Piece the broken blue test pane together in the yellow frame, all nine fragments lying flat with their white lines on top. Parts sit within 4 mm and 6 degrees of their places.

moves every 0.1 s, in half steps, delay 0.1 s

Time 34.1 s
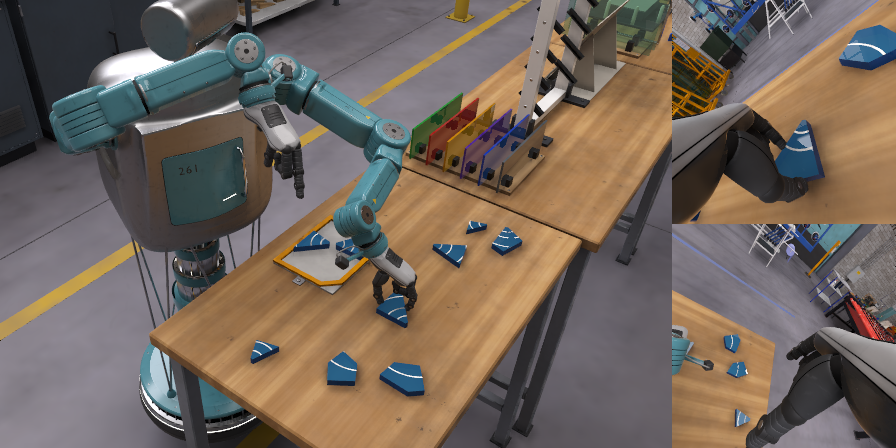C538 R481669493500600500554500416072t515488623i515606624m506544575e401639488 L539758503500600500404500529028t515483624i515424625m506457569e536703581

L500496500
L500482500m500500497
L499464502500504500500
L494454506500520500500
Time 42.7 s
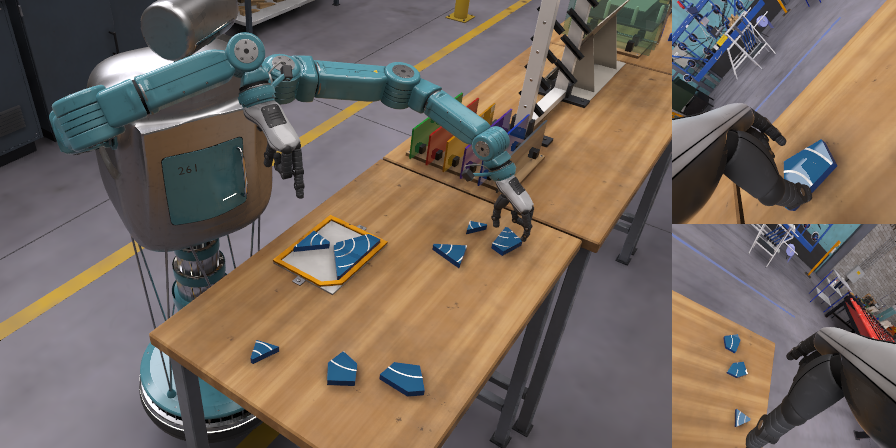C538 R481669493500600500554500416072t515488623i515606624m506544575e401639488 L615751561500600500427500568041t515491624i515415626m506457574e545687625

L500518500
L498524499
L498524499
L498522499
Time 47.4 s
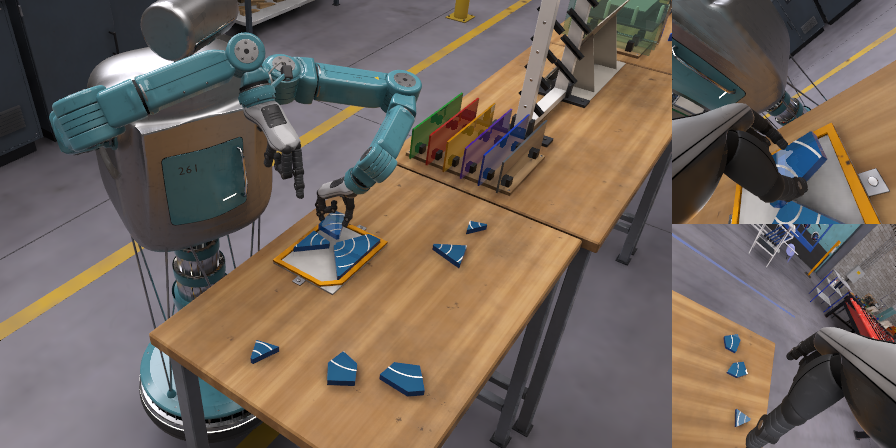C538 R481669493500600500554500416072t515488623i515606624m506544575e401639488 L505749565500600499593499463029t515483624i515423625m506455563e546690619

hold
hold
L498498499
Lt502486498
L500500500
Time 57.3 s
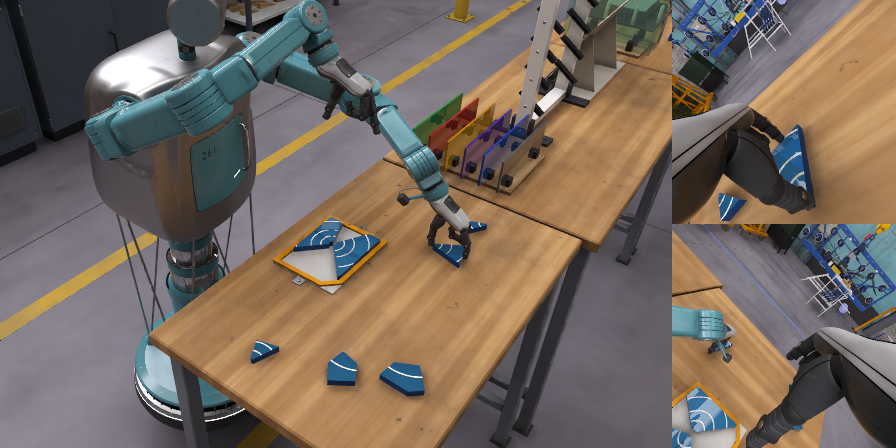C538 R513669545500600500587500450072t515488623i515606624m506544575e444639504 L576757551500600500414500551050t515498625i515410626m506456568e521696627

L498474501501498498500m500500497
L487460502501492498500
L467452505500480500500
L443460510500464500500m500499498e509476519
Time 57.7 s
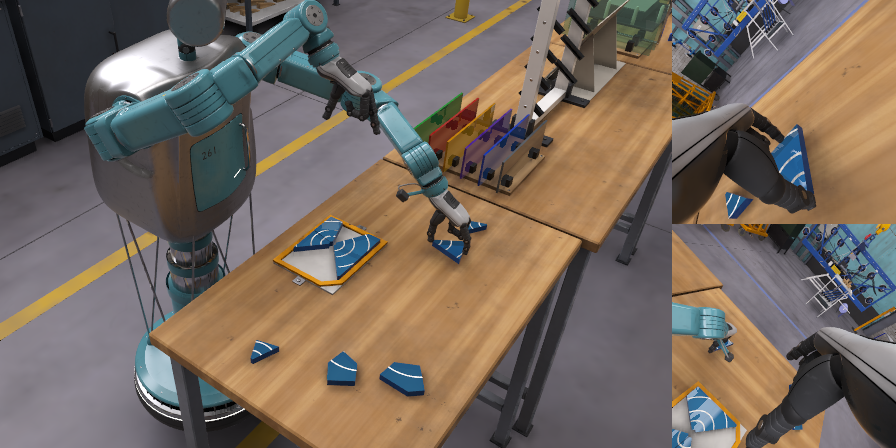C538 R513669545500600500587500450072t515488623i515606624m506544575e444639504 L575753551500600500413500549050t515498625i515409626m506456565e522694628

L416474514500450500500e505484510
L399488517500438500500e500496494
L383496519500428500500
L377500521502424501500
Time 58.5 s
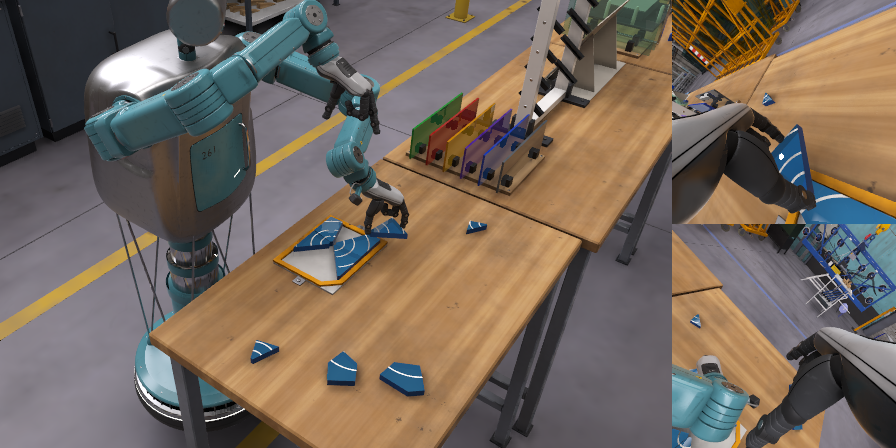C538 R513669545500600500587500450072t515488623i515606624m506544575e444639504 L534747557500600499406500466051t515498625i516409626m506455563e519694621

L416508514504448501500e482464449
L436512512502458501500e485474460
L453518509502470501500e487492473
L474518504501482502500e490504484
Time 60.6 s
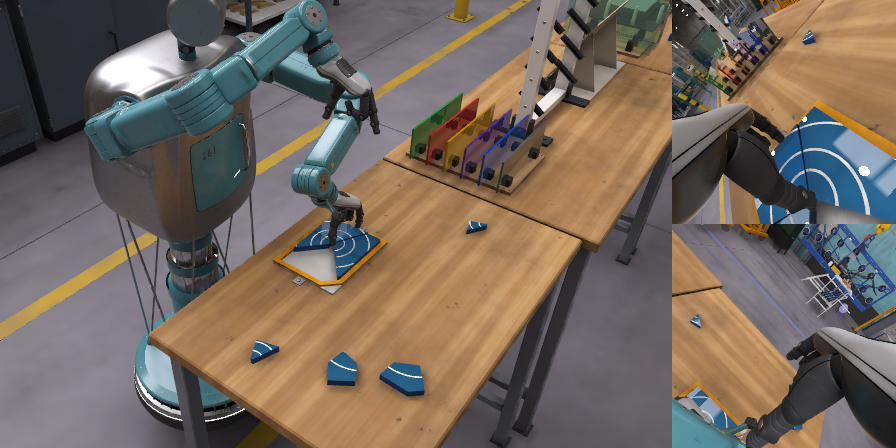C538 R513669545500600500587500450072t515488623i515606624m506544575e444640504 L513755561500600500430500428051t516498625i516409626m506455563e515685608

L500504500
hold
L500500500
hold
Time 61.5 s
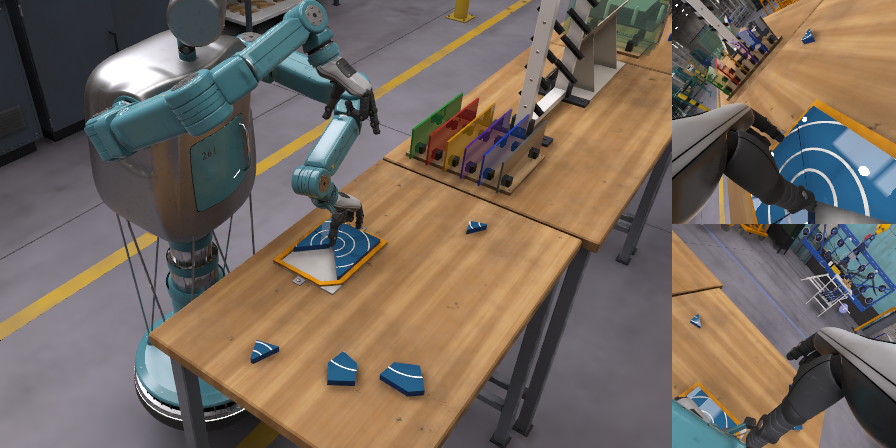C538 R513669545500600500587500450072t515488623i515606624m506544575e444639504 L513756561500600500430500428052t516499625i515408626m506455563e515686608

Li500499500
L500498500
L500484500t501501500
L506470502500502500500t500499499i500500499m500501512
L525466506500508500500t499493499i500506499
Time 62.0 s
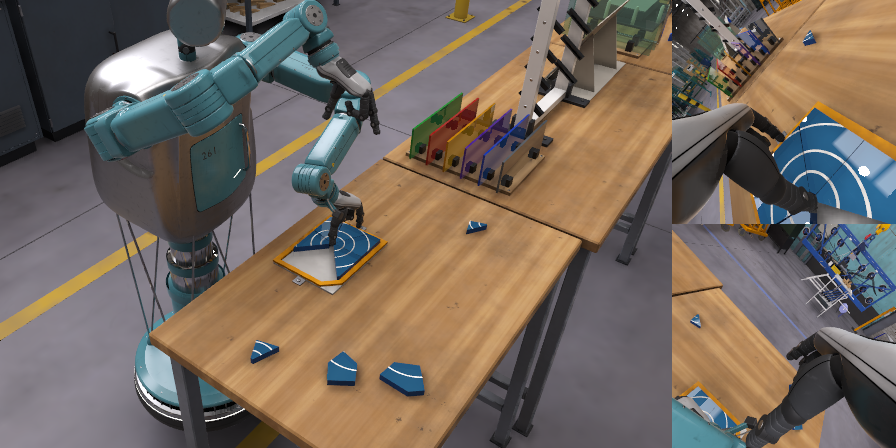C538 R513669545500600500587500450072t515488623i515606624m506544575e444640504 L513754561500600500430500429055t516501625i515406626m506455563e515685608

L550472509500514500500t499489500i500510500
L574480512500522500500t499496500i500503500m500500502
L589490517500526500500t500492500i500507500m500500498
L605496519500530500500t500501500i500499500m499500500e522476551
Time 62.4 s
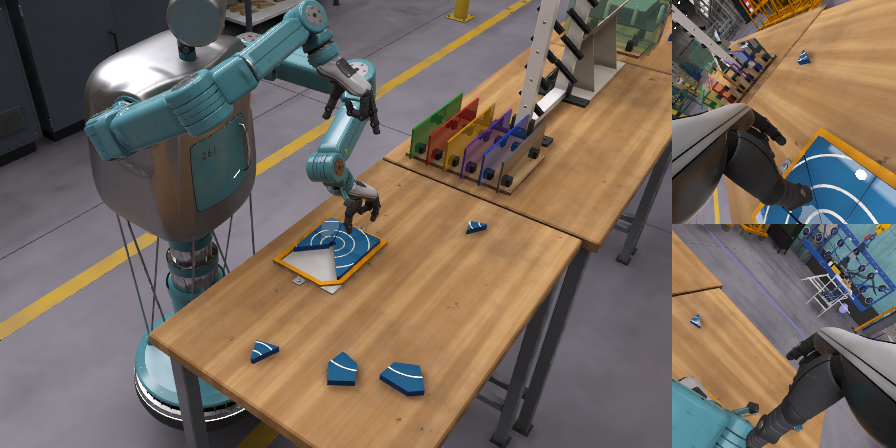C538 R513669545500600500587500450072t515488623i515606624m506544575e444640504 L525749563500600500422500437042t515492624i515414626m506456574e518680613

L614498522500532500500t500495500i500505500m499500500
L619498522500534500500t500499500i500501500m500500501
L621500522500536500500t500496500i500505500
L621500522498536499500t500501500i500499500
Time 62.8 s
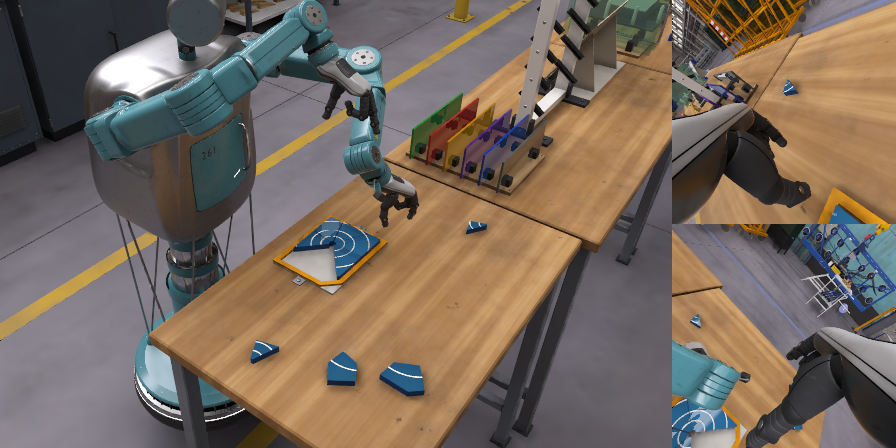C538 R513669545500600500587500450072t515488623i515606624m506544575e444639504 L548748568499600501410500457036t515488624i515418626m506456574e522677624

L621500522499536498500e509494538
L621500522499534498500
L617498521499534498500
L609500521498532499500
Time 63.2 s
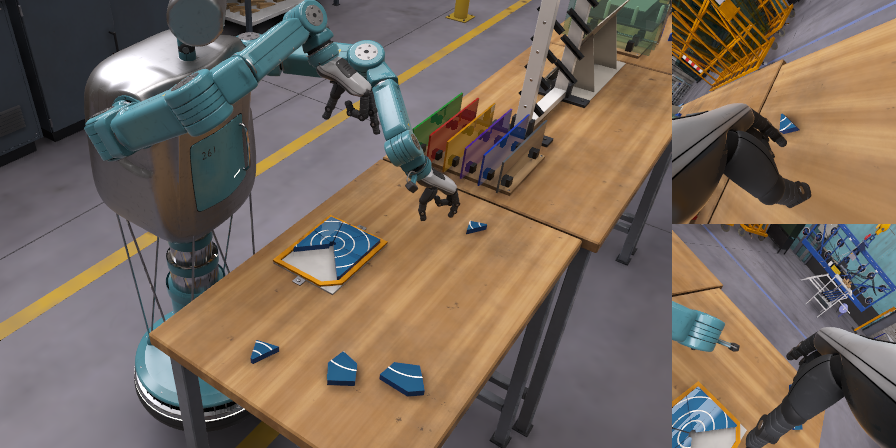C538 R513669545500600500587500450072t515488623i515606624m506544575e444639504 L573748572500600501402500481038t515489624i515417626m506456574e524676632

L597502517498528499500
L583504515498524499500
L568506510499520498500
L550512507499516498500
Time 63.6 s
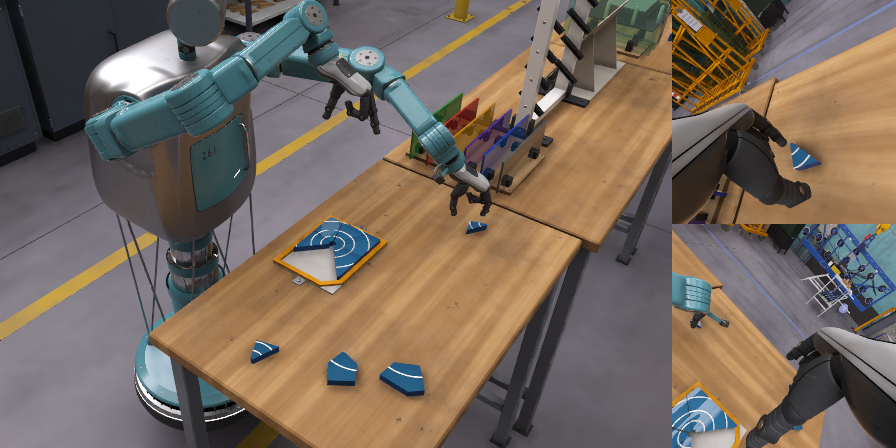C538 R513669545500600500587500450072t515488623i515606624m506544575e444639504 L593748577500600501400500500038t515489624i515417626m506456574e524681633

L534516504498510499500
L518514501
hold
L501500498501500498500
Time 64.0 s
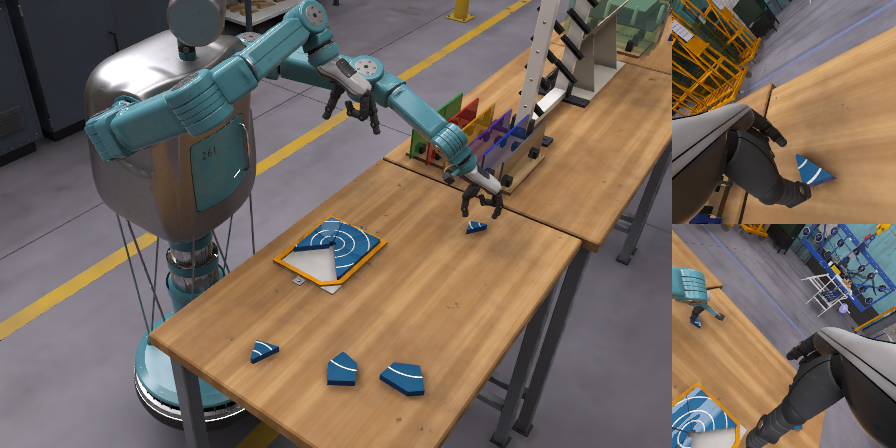C538 R513669545500600500587500450072t515488623i515606624m506544575e444639504 L599751578500600500400500506038t515489624i515417626m506456574e523685629

hold
hold
L498510499
L498518499
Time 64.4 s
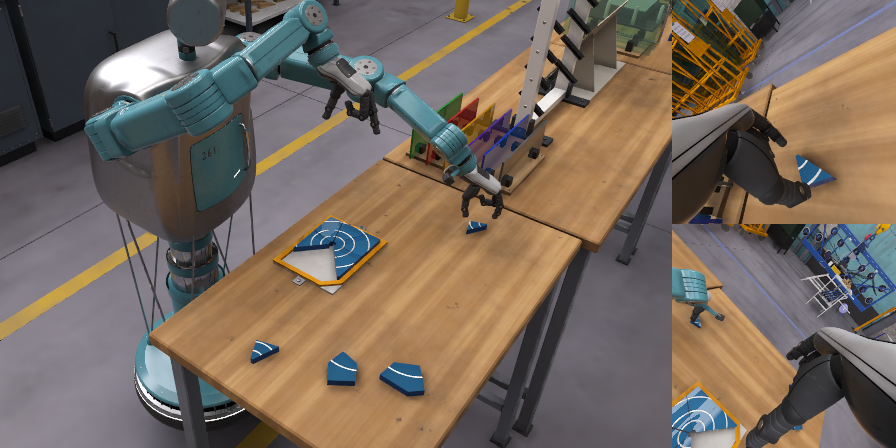C538 R513669545500600500587500450072t515488623i515606624m506544575e444639504 L599751577501600500400501507038t515489624i515417626m506456574e523685629

L500524500
L500524500
L500522500
L500516500
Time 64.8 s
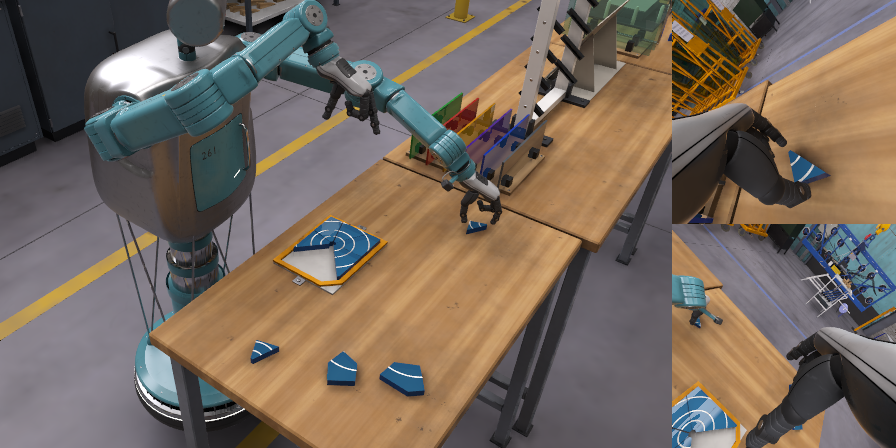C538 R513669545500600500587500450072t515488623i515606624m506544575e444639504 L599756577500600500400500507038t515489624i515417626m506456574e523688628

hold
L500504500
hold
Lt500495500i500505500
Lt500489500i500511500
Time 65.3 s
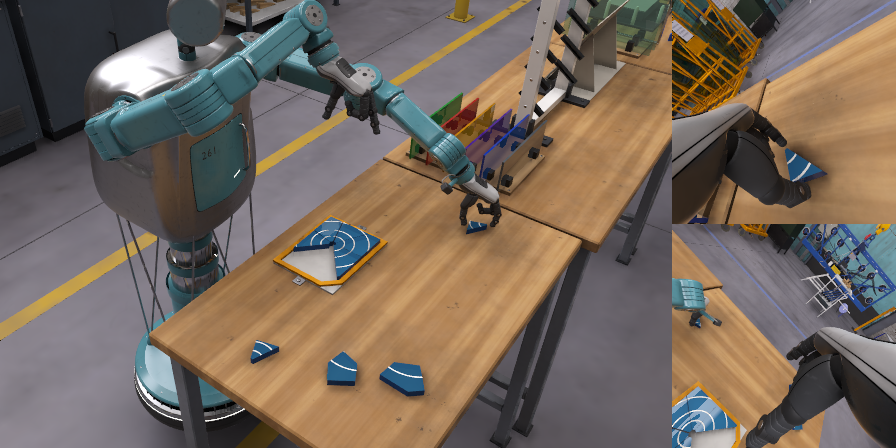C538 R513669545500600500587500450072t515488623i515606624m506544575e444639504 L599757577501600500400501506038t515489624i515417626m506456574e522689627

Lt500493500i500508500
Lt500496499i500504499
Lt501492499i501507499m500500497
Lt501487498i501512498
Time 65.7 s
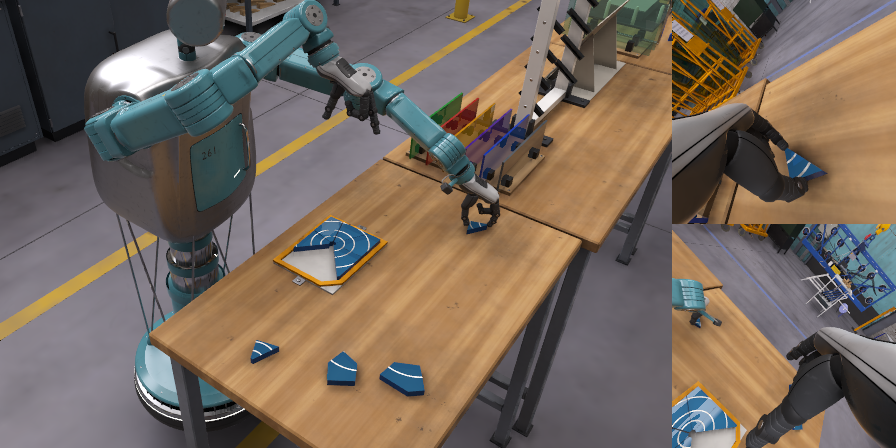C538 R513669545500600500587500450072t515488623i515606624m506544575e444639504 L599757577501600500400501506027t515483624i515424625m506456574e522689627

Lm500500497
Lt500486498i501513498m500500497
Lm500500497
Lm500500497
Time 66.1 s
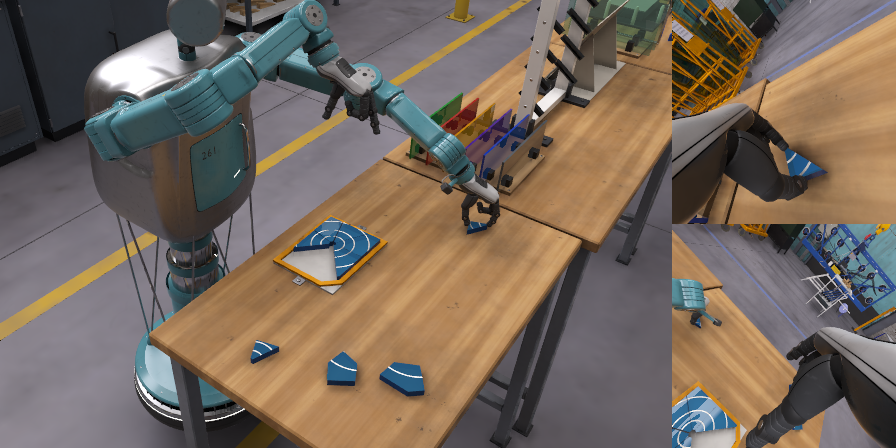C538 R513669545500600500587500450072t515488623i515606624m506544575e444639504 L599757577501600500400501506025t515481624i515425625m506456569e522689627

Lm500500497
L500496500
L500482500m500500497
L496466499
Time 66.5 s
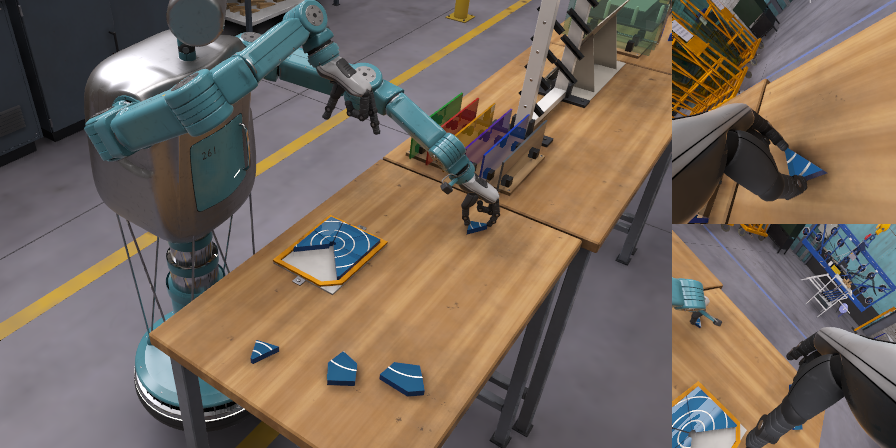C538 R513669545500600500587500450072t515488623i515606624m506544575e444639504 L599757577501600500400501507025t515481624i515425625m506456566e522689627

L477456493499498502500e509458524
L453456488499494502500t501487498m500499498
L428468482500490500500
L409482476500488500500
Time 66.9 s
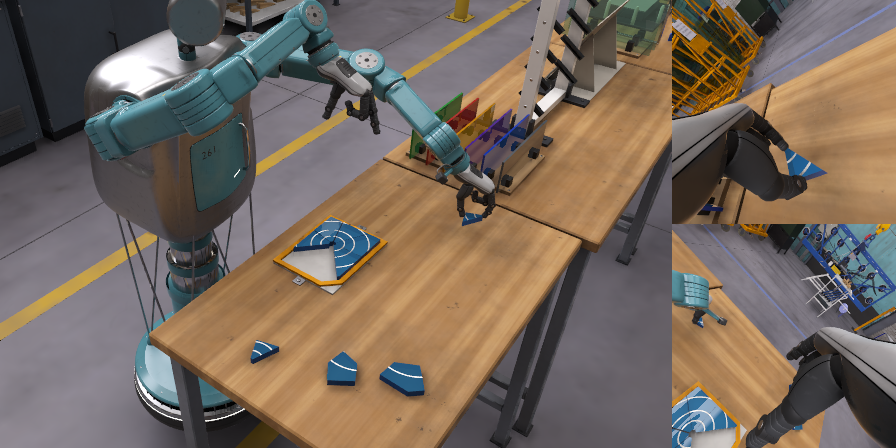C538 R513669545500600500587500450072t515488623i515606624m506544575e444639504 L592748575500600500400500504025t515481624i515425625m506456563e524682632

L392492469501486502500
L382498468501484502500
L375500464500484500500e497482482
L375500464500484500500e494484471
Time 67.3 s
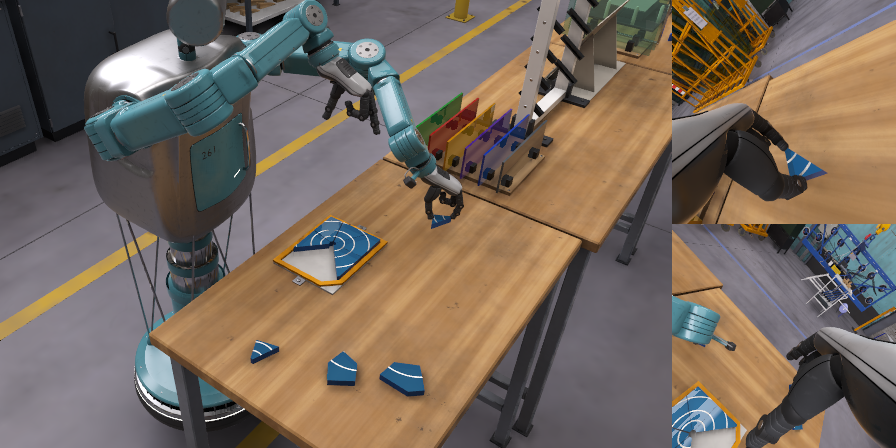C538 R513669545500600500587500450072t515488623i515606624m506544575e444639504 L570747569501600500400501493026t515481624i515425625m506455563e525676635

L373500465501484502500e492492458
L373500465501484502500e489498453
L375500464501484502500e485500441
L375502464501484502500
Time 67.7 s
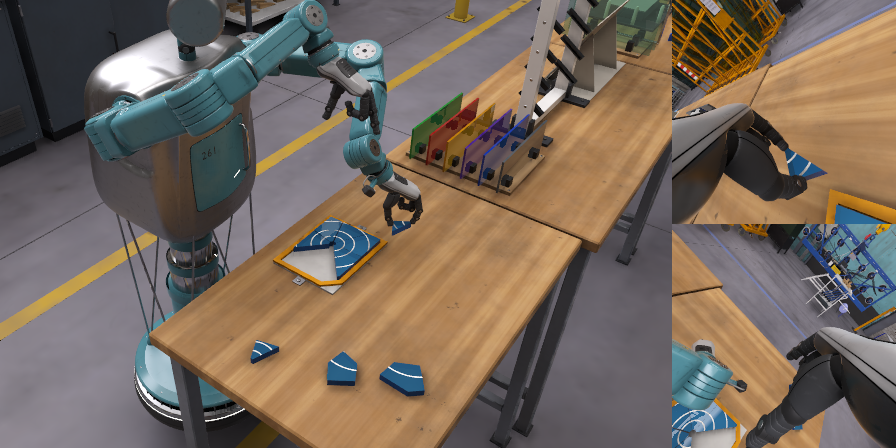C538 R513669545500600500587500450072t515488623i515606624m506544575e444639504 L544747562501600500402501482026t515481624i515425625m506455563e523674628

L373502463501484502500
L377500465500484500500
L386502469500486500500
L396502472501486502500e464512433
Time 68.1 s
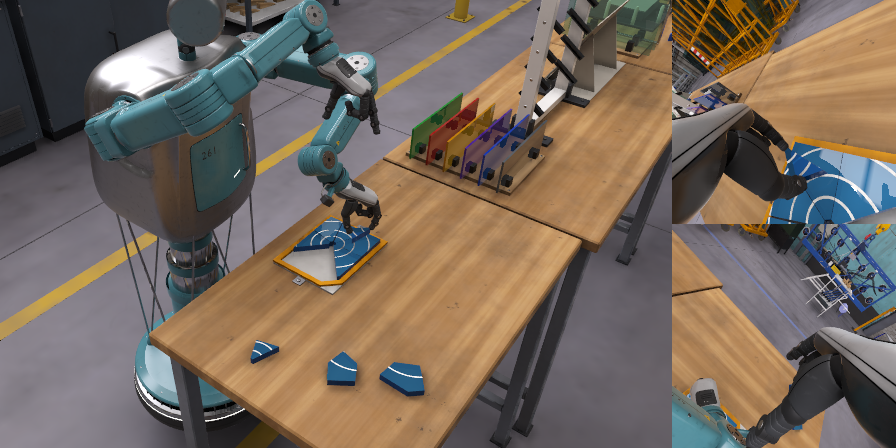C538 R513669545500600500587500450072t515488623i515606624m506544575e444639504 L519747555501600500404501471026t515481624i515425625m506455563e519676614

L411506475501488502500
L429508478500490500500
L448516486500494500500e476530470
L465520491e482540482
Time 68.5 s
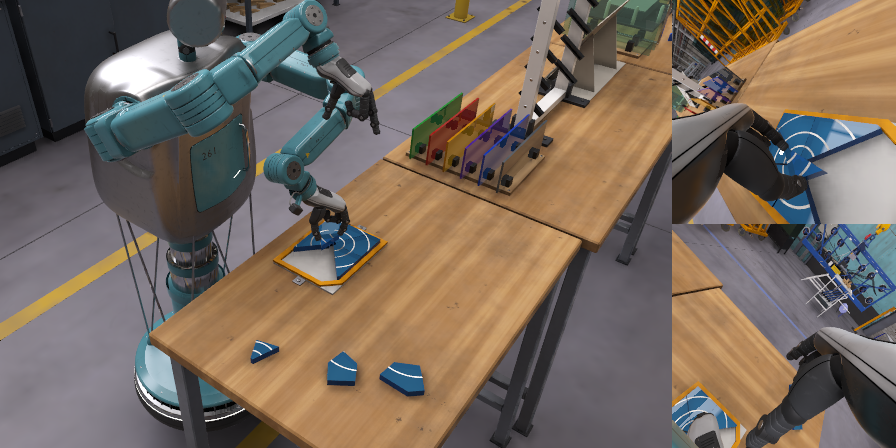C538 R513669545500600500587500450072t515488623i515606624m506544575e444640504 L501748550501600500407501464026t515481624i515425625m506455563e512680602

L483514495499498502500e492530493
L494506498
hold
hold
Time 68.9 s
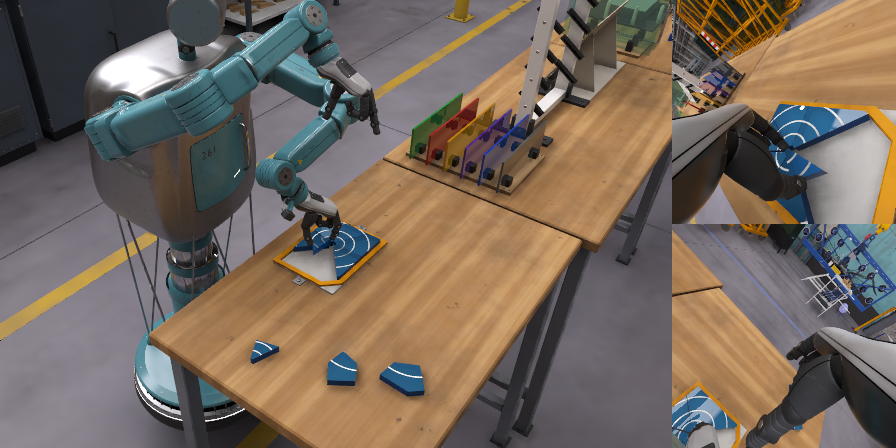C538 R513669545500600500587500450072t515488623i515606624m506544575e444639504 L498750549500600500407500462026t515481624i515425625m506455563e509685600

hold
L500502500
L502504501e499514502
L502508501e499522502
L500510500e498526501
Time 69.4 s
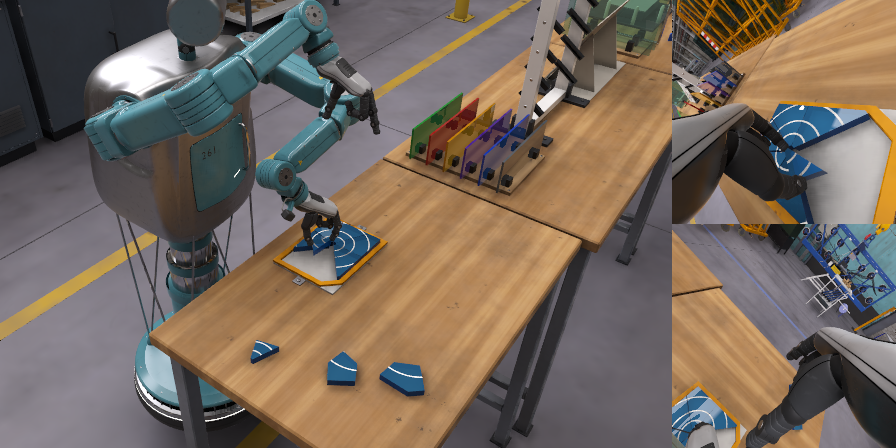C538 R513669545500600500587500450072t515488623i515606624m506544575e444639504 L498751549500600500407500462026t515481624i515425625m506455563e509686600

L500512500e498522501
L500512500e498520501
L500512500e498516501
L500510500
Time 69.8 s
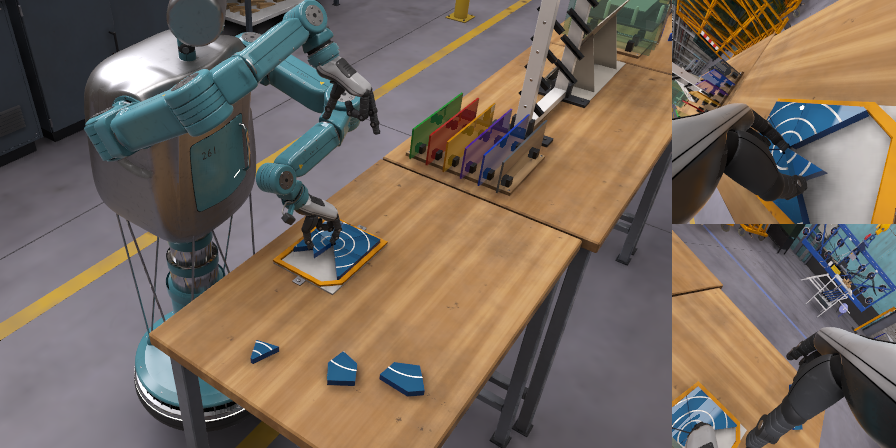C538 R513669545500600500587500450072t515488623i515606624m506544575e444639504 L498753549500600500407500462026t515481624i515425625m506455563e509691601

L499508502
L499506504
L499506504
L499506502
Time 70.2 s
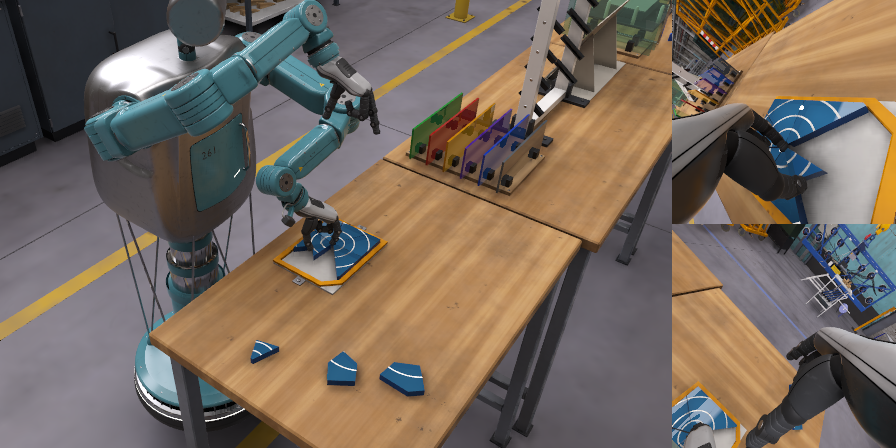C538 R513669545500600500587500450072t515488623i515606624m506544575e444639504 L498755549500600500407500462026t515481624i515425625m506455563e509692601

hold
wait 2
Rt500505501i500495501 Lt501493499i501507499
Rt500511501i500489501 L498500499t499500500i500501500e498510499
Rt500512501i500488501 Lt500501500i500499500e498512499
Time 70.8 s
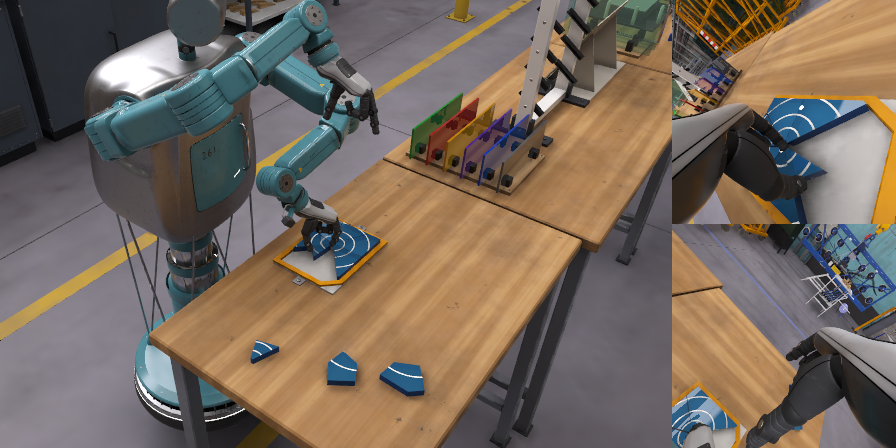C538 R513669545500600500587500450066t515491624i516602625m506544575e444639504 L498756550500600500407500462026t515481625i515425625m506455563e509693602

R501500498t500506500i500494500 Lt500501500i500498500
R504506487t500505500i500496500 Lt500502500i500498500
R509514469500502500500t500506501i500493501m500500499 L500496500t500503500i500498500
R516522455t500503500i500498500 L500482500i500498500e501480496
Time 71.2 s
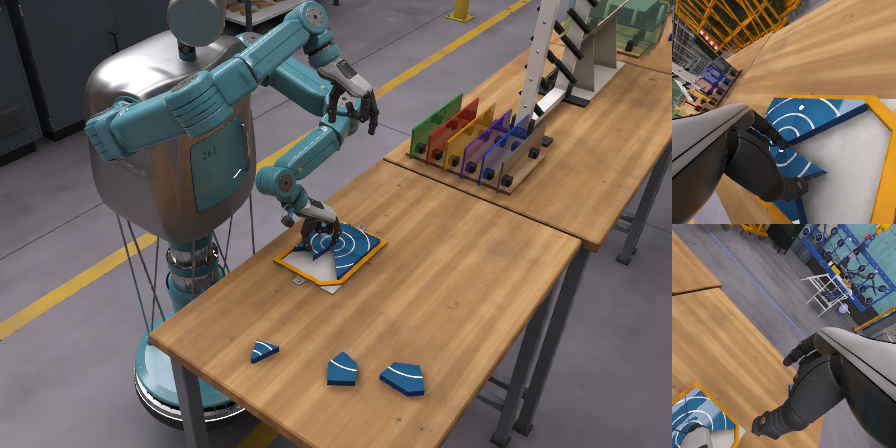C538 R513670544500600500587500450051t515501624i516591625m506544575e444640504 L498756550500600500407499463030t515483625i515423625m506455563e509694602

R521526444500504500500 L502462501t500503500i500498500m500500502e505464497
R523532432500504500500 L504444507501504498500t500507500i500493500m500501506e512444502
R526538420500504500500m500500501 L512434516500510500500t500512500i500488500e521422515
R530544409500504500500 L530434538502520501500t500515500i500484500m500500506e533398542
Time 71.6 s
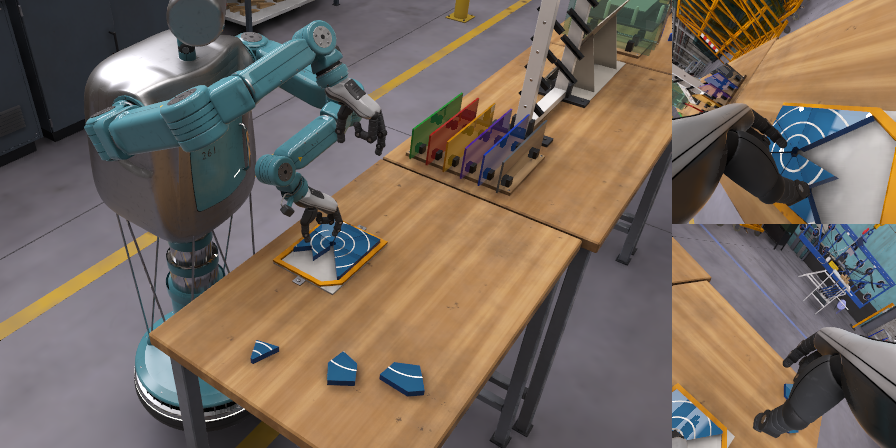C538 R518676531500600500585500448048t515504624i516590625m506544574e442644498 L498747551501600500407500464038t515489625i515417626m506456567e510687602

R534546402500506500500 L548442563502530501500t500517499i500487500m500500506e544400576
R537550398501506498500 L566464587502540501500t500516498i500486498e554428617
R538550397499506498500 L574484600500548500500m500500503e552456645
R536550396498506499500 L572496599502548501500
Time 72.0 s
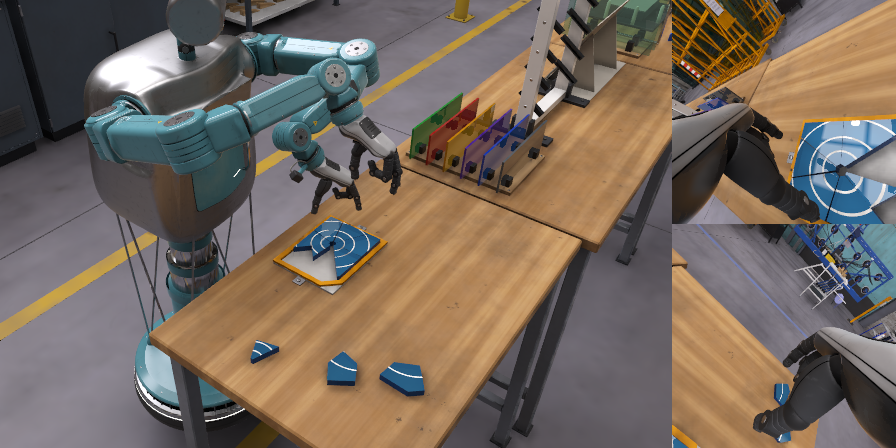C538 R525686511500600500583500445048t515503624i516590625m506544575e441651491 L509737565500600500401500488068t515510623i515398625m506456573e519669617

R533546397500506500500 L564498591502544501500t501501500
R531544405 L554500577502538501500
R528540414499504498500 L547500565500532500500
R525534430498504499500 L539500552500524500500
